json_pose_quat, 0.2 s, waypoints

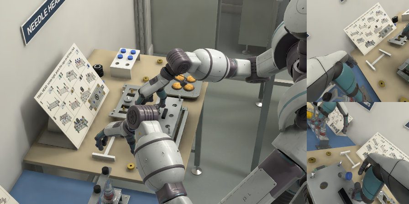R 586 -234 127, 5 1 -100, 93 35 5, 17, tips 24 32 134, 26 81 136, 9 56 79. L 656 52 164, 0 0 -100, -96 27 0, 119, tips 22 14 152, 30 -130 153, 6 -130 155. Base. Camera 322 1166 1349, 14 -76 -64, -99 -15 -3
{"right": {"position": [0.586, -0.234, 0.127], "rotation": [0.019, 0.569, 0.822, 0.017], "gripper": 0.017, "thumb": [0.024, 0.032, 0.134], "index": [0.026, 0.081, 0.136], "middle": [0.009, 0.056, 0.079]}, "left": {"position": [0.656, 0.052, 0.164], "rotation": [0.003, -0.602, 0.798, 0.001], "gripper": 0.119, "thumb": [0.022, 0.014, 0.152], "index": [0.030, -0.130, 0.153], "middle": [0.006, -0.130, 0.155]}, "base": [0.000, 0.000, 0.000]}

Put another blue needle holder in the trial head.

{"right": {"position": [0.605, -0.282, 0.134], "rotation": [0.019, 0.562, 0.827, 0.018], "gripper": 0.022, "thumb": [0.024, 0.030, 0.134], "index": [0.025, 0.087, 0.135], "middle": [0.009, 0.054, 0.088]}, "left": {"position": [0.656, 0.052, 0.163], "index": [0.030, -0.130, 0.154], "middle": [0.006, -0.131, 0.155]}}
